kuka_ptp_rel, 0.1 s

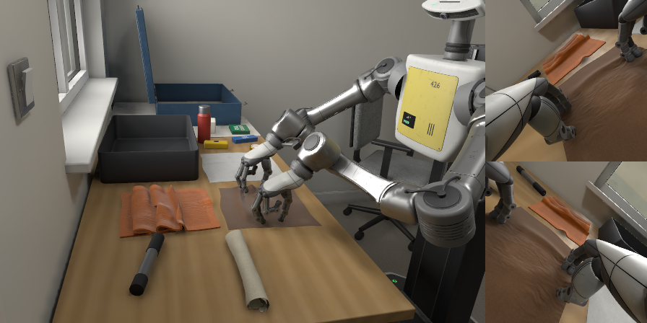R joints 41 36 -55 118 21 -90 70, 611 -106 16, 0 1 -100, 100 2 0, 37, tips 14 25 134, 26 79 136, 7 77 135, -11 43 71. L joints 51 42 -67 118 26 -83 79, 616 93 16, 1 0 -100, -100 7 -1, 36, tips 14 -25 134, 26 -78 136, 7 -76 135, -11 -44 71. Torso joints 642. Base. Camera 953 1004 551, -24 -90 -36, -97 24 5

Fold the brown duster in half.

R: PTP_REL {A1 0.20, A2 -0.04, A3 0.04, A4 0.09, A5 0.29, A6 -0.42, A7 -0.06}
R: GRIP(23.0)
R: SET_thumb({thumb_x 0.6, thumb_y 3.9, thumb_z -0.6})
R: SET_index({index_x -0.6, index_y -2.3, index_z -0.1})
R: SET_middle({middle_x 0.0, middle_y -1.9, middle_z -0.1})
R: SET_ring({ring_x 0.0, ring_y 0.0, ring_z -1.1})
L: PTP_REL {A1 0.11, A2 0.06, A3 0.12, A4 0.12, A5 0.33, A6 -0.16, A7 -0.06}
L: GRIP(34.5)
